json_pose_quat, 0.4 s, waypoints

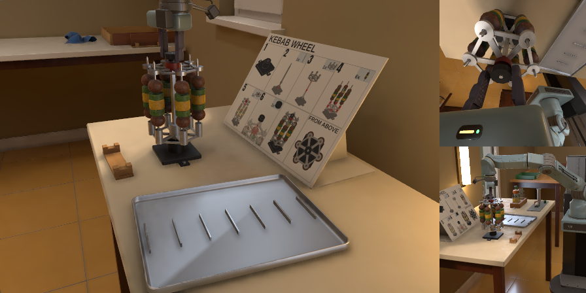R 468 -475 250, 2 -1 -100, -92 -40 -1, 41. Base. Camera -280 -243 390, 83 -37 -42, -41 -91 1
{"arm": {"position": [0.468, -0.475, 0.250], "rotation": [0.001, -0.837, 0.548, -0.009], "gripper": 0.041}, "base": [0.000, 0.000, 0.000]}

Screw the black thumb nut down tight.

{"arm": {"position": [0.481, -0.487, 0.251], "rotation": [-0.001, -0.993, 0.116, -0.007]}, "base": [-0.001, 0.000, 0.000]}
